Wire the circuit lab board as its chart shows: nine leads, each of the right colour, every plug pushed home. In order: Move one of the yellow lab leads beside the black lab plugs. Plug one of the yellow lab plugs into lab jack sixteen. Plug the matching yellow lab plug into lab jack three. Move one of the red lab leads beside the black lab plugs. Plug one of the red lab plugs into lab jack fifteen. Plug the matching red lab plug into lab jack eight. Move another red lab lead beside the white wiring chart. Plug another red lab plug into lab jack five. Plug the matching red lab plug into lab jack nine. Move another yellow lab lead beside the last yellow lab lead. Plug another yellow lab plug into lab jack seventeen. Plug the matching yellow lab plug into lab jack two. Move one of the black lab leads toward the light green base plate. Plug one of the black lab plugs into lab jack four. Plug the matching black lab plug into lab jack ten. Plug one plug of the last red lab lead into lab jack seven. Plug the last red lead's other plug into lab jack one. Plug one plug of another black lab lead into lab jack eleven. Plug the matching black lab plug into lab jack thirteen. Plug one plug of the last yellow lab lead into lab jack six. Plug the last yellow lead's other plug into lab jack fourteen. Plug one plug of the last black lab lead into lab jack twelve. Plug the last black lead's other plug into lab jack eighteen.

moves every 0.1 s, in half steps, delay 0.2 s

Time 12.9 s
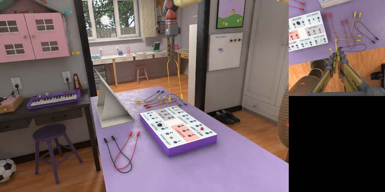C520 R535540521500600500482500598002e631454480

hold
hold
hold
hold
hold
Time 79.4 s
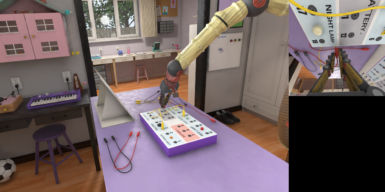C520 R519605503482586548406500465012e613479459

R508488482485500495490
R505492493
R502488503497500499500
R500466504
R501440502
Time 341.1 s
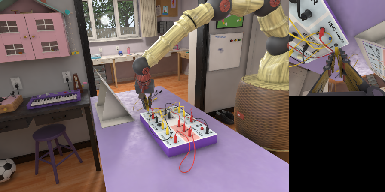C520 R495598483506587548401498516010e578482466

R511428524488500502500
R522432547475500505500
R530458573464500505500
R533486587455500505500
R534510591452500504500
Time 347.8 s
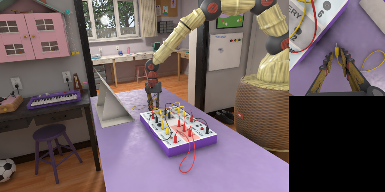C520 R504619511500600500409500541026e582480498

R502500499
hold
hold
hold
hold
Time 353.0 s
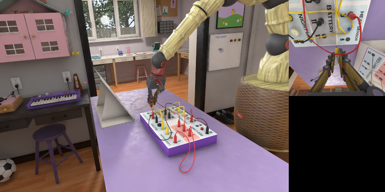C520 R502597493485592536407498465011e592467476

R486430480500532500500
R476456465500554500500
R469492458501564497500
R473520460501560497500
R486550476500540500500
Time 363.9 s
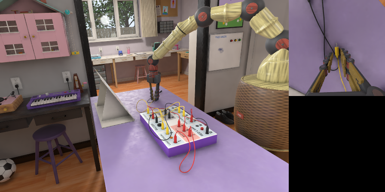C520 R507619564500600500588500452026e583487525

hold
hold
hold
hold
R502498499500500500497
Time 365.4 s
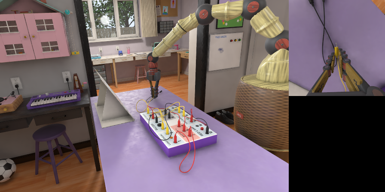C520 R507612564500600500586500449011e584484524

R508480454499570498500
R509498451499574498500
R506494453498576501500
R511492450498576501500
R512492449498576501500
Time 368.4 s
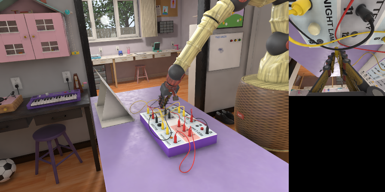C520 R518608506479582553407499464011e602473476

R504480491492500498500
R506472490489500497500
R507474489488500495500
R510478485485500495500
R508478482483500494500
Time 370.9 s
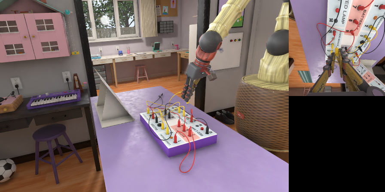C520 R546579454477592533416498446011e631446467

R526558457496494498500
R512570484
R503564498
R503550501
R504526502
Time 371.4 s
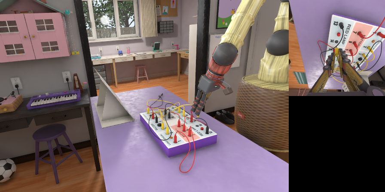C520 R553592441477592531419499442011e630450459

hold
Re513524506
Re510524506
hold
R501498502
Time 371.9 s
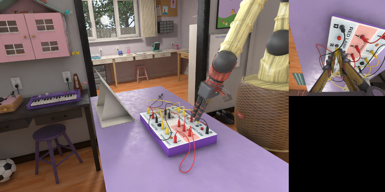C520 R553597441476592530419498442011e628455458

hold
hold
R502496503
R503496505
hold
hold
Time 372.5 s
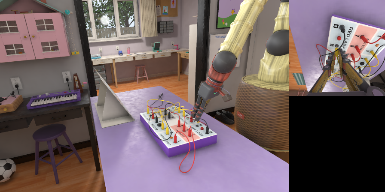C520 R553597441476592530419498441011e629456459

hold
R498498501501500502500
R498500501
R501502502
R501502502
R501502502
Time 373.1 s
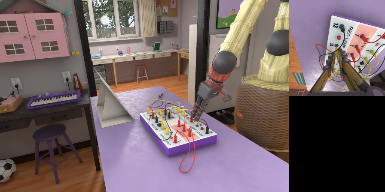C520 R553598441476592531419498442011e628456458

R502504503
R502506503
R502506503
R502504503
hold
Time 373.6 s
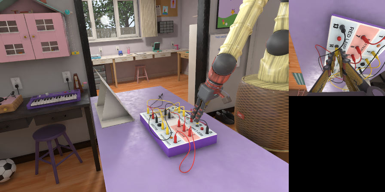C520 R553599441476592531419498441011e628457458

hold
R504506502
R504512502502500499500
R504518502
R504518502
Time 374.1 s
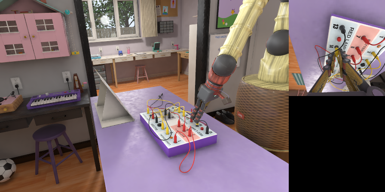C520 R552601441475592531419498442011e627458458

R503520505497500499500
R502520508496500498500
R500514509495498496500
R500512509495498496500
R501506506500500500500
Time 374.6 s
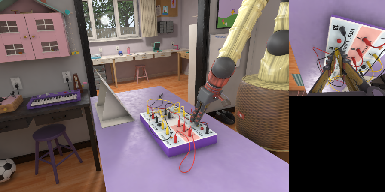C520 R552603441476592530419498441011e626459457

R504500502506502503500
hold
R502500503501500502500
R503500505
hold
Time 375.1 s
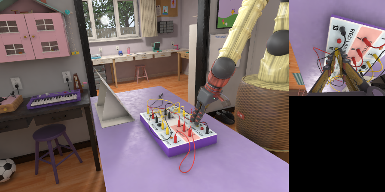C520 R552603441476592531419499442011e626459457

R502500503500500500510
hold
hold
hold
hold
hold
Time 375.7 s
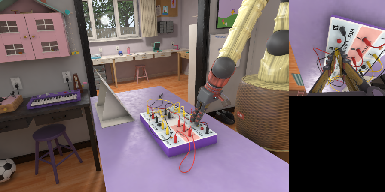C520 R552603441476592530419498441012e626459457

R503492501
R507476496
R511460491500500500505
R514444488496500498500
R512436489492500493500e523468519
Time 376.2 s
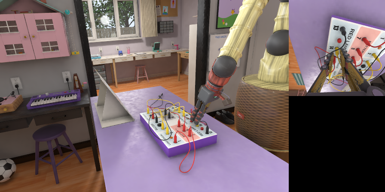C520 R553600440476592530419498441022e627458457

R509436495483500487500
R503440501477500481500
R499452503481500483500
R500468500486500487500
R503484501
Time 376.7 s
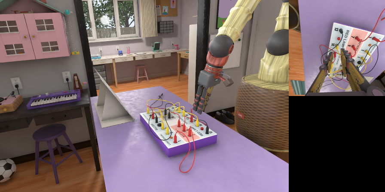C520 R555585438485597518419498441026e633449464

R501492502
hold
hold
R495498532497486499500
R486498565497472499500
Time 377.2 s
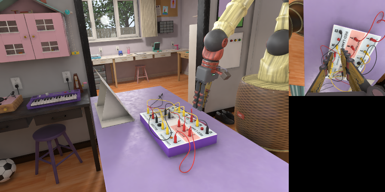C520 R555582438489598514419499441026e633446466

R480498599498458497500
R476500615498448497500
R473502623499444498500
R473502623501444497500
R474500625501444497500
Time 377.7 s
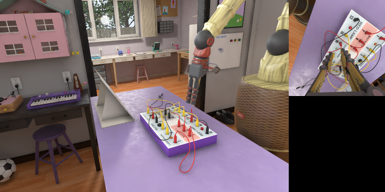C520 R550583459488599507444499417026e633444473

R474502625501444497500
R474502625502444496500
R474502625505444497500
R474502625505444497500
R475500622502444496500
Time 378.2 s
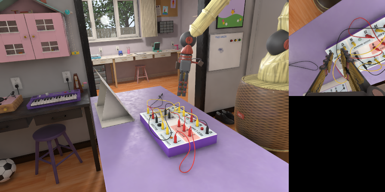C520 R543584492490599499493498400026e627444485

R475502622502444496500
R474502625505444497500
R475502622505444497500
R475502622505444497500
R474502621505444497500
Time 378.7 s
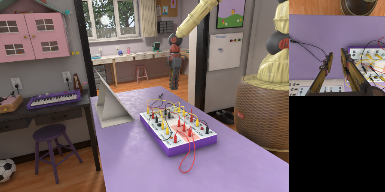C520 R535585524494600495544498410026e616449499

R474500621508444498500
R474500621508444498500
R474500621506444499500
R475504618506444499500
R476510615506446499500
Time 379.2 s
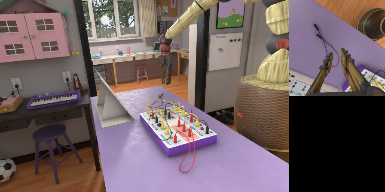C520 R527586557499600496583499444026e605458515

R481534592507456501500
R486558565505468501500
R493562532504484500500
R498548508503494501500
R500524496
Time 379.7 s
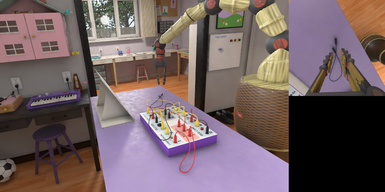C520 R522596582501600498598499480026e597472530

R502504496
hold
hold
hold
R501498497
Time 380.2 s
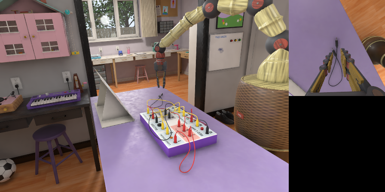C520 R522601583500600499598500482026e595476532

R501498495
R501496493
Re501518493
Re501520495
R503496498
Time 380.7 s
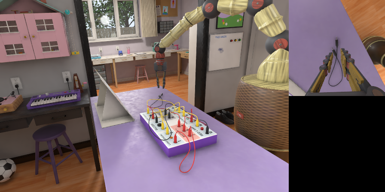C520 R521601582500600499598500482026e595476532

hold
R501504502501504502497
R503530510501512502500
R506556515500516500500
R506566515500516500500
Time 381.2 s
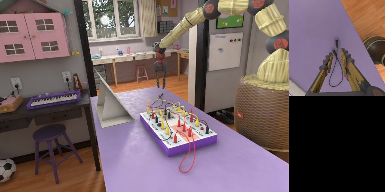C520 R521602582500600500598500479026e595477531

R504562511500512500500
R503546505
R503532498503502501488
R503514498
hold
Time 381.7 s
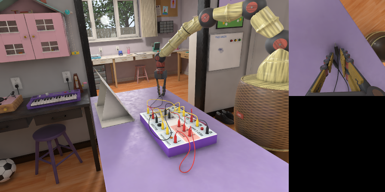C520 R522618586501600499595499469021e591488536

R501504497500500500497
hold
R501504497
hold
hold
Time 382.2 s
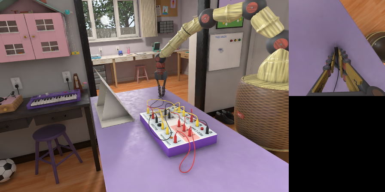C520 R522619586501600500595499469011e591489536

R501474497
R501444495501504502500
R499420482501522502500e514458480
R502422462500542500500e512458472
R499450445500562500500e503472469
R496478436500574500500e497484470
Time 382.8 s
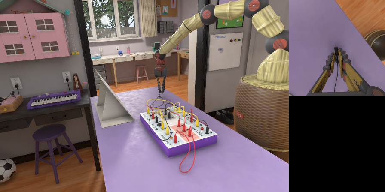C520 R521610584500600500593500463011e593482533

R495498431497578499500
R492494433498580501500
R495494434498580501500
R498492432498580501500
R498494432498580501500
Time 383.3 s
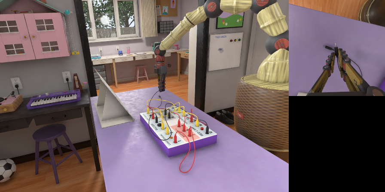C520 R520604568500600500550500413012e595475524

R495492434500580500500
R495494434498580501500
R495494434499578503500
R497494435501578506500
R496492436504576511500
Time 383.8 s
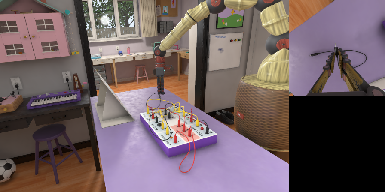C520 R518603550500600501478501402012e595471515

R496494440509572516500
R496494445515568519500
R497494446521558520500
R495494447524550518500
R496494440530538517500
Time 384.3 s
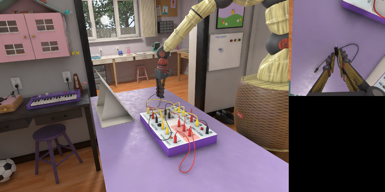C520 R517603534492599511421500438012e599465503

R495494431539524519500
R497502421539512519500
R504516417534506515500
R509526431524502509500
R512530452512500505500
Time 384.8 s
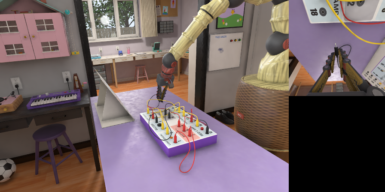C520 R516603518482588543407498464012e604469485

R509520476
hold
hold
hold
hold
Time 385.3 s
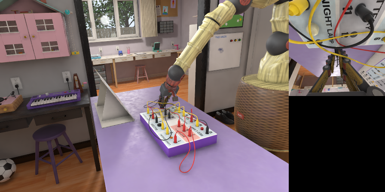C520 R517609506478582553406498465011e604476477

hold
hold
R503496505
hold
Re507522501
hold
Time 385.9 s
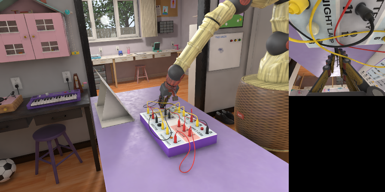C520 R518609507478582553406498465011e604476477

hold
R502498496
R504498491
R505488488497500499500
R507476489492500498500e506490503
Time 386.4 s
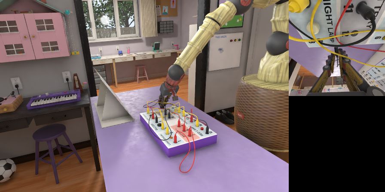C520 R518609507478582553406498465011e605477477

R507472489489500497500e509486504
R507476489488500495500
R506478487484500493500
R507480484483500494500
R507484484483500494500
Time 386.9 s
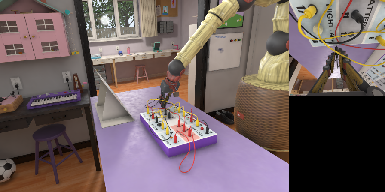C520 R519605503480585548406498465012e608473477

R507486484485500495494
R504492495491500496494
R500490504497500499494
R501468506
R501438502
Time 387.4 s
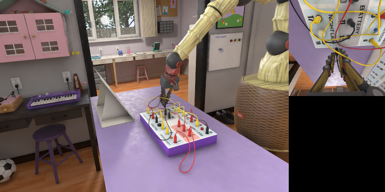C520 R520601499485592536406498465012e609467479

R502416499500502500500
R501414497500510500500
R494428485501532497500
R488450470501554497500
R483474459501568497500
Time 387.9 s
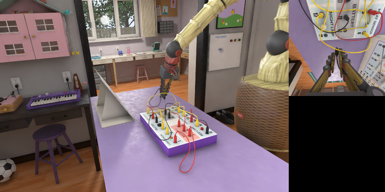C520 R520586500485592536406497467011e614459480

R484492456500574500500
R488512459500570500500
R491532464498560501500
R495554480498538501500
R499568494
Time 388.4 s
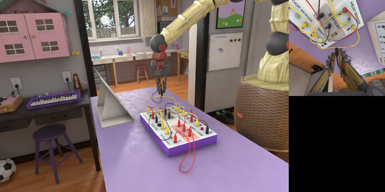C520 R516579490506592539402498520011e601465474

R503564501
R504548502
R504524502
R504508502
hold
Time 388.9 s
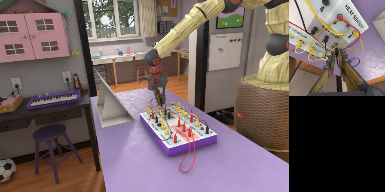C520 R515596486515592536409499541011e592475473

hold
R503500501
R504502500
R505504501
R504506502
